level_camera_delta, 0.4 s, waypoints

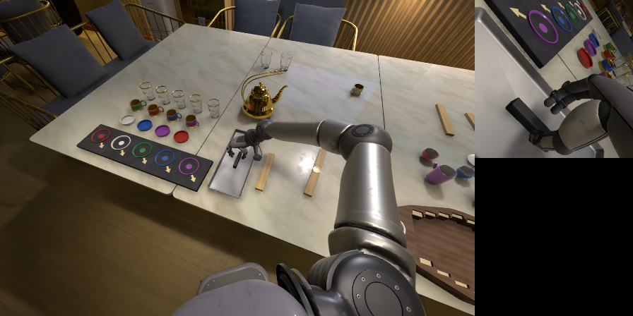R 0 627 452, 0 100 0, -94 0 33, 33, tips 13 16 105, 20 61 105, 5 61 105, -8 34 55. Base. Head -15 55. Camera 674, 0 82 57, 100 0 0

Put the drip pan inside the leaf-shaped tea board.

R500507501500500500498t500502500i500500500m500499500r500500500 B500500500 E501500
